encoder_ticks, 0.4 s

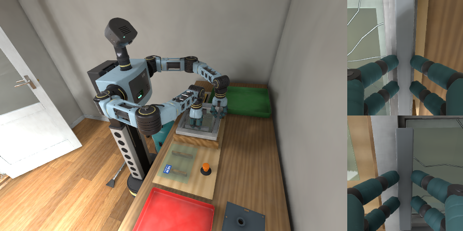R joints 92 23 -96 95 91 -84 -17, 452 -35 127, 0 0 -100, 1 100 0, 12, tips 18 -14 130, 19 14 131, -19 14 131, -19 -14 130. L joints 86 21 -89 70 -93 87 48, 559 100 119, 0 -1 -100, 100 -1 0, 12, tips 19 13 130, 19 -15 130, -19 -15 130, -19 13 131. Torso joints 733. Base. Camera 623 -715 756, -33 72 -61, 94 33 -11
3096,2304,951,3134,3087,1088,1859,12,18,-14,130,19,14,131,-19,14,131,-19,-14,130,3026,2292,1030,2844,988,3043,2594,12,19,13,130,19,-15,130,-19,-15,130,-19,13,131,733,0,0,2048

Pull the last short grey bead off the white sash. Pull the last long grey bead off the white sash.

3088,2353,946,3168,3075,1094,1839,0,18,-3,127,19,-2,124,-19,-2,124,-19,0,125,3025,2292,1030,2845,987,3042,2595,0,19,5,128,19,-1,125,-19,-1,125,-19,-1,126,733,0,0,2048
